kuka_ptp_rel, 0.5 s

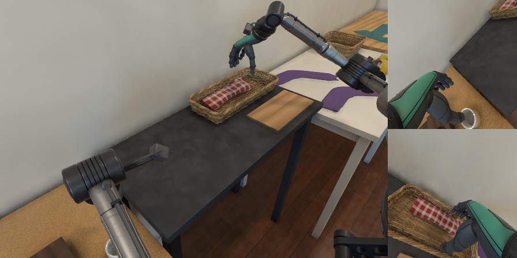R joints 85 68 -40 89 59 -94 35, 583 -464 993, -5 2 -100, 90 -43 -5, 81, tips 15 -1 125, 21 96 126, 4 95 126, -13 95 122, -27 93 108. L joints 108 45 -79 77 91 -66 -4, 675 194 949, 0 -1 -100, -82 57 -1, 72, tips 15 -3 125, 21 -91 125, 4 -90 125, -12 -91 122, -28 -92 108. Torso joints 145. Base. Camera 378 420 1396, 33 -71 -61, -91 -41 -2

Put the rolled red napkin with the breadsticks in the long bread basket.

R: PTP_REL {A1 0.28, A2 2.80, A3 1.88, A4 4.66, A5 1.14, A6 -1.32, A7 1.00}
R: GRIP(79.8)
L: PTP_REL {A1 0.03, A2 0.05, A3 0.00, A4 0.11, A5 -0.02, A6 -0.01, A7 0.07}
L: GRIP(71.9)
